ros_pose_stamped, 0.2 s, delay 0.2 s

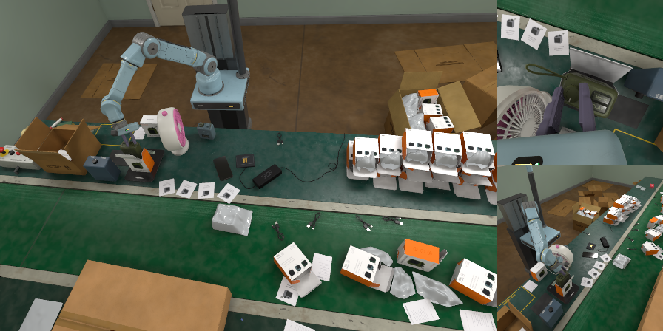R 637 -272 230, 47 25 -85, 48 -88 0, 23. Base. Camera 1488 549 1312, -56 -16 -81, -13 99 -10
pose: {position: {x: 0.6372, y: -0.2717, z: 0.2298}, orientation: {x: -0.932, y: -0.236, z: -0.267, w: 0.066}}
gripper: {position: 0.0234}
base: {forward: 0.0000, left: 0.0000, turn_left: 0.000}

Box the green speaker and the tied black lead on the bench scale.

pose: {position: {x: 0.6384, y: -0.2746, z: 0.1841}, orientation: {x: -0.932, y: -0.237, z: -0.267, w: 0.065}}
gripper: {position: 0.0000}
base: {forward: -0.0001, left: 0.0001, turn_left: 0.000}
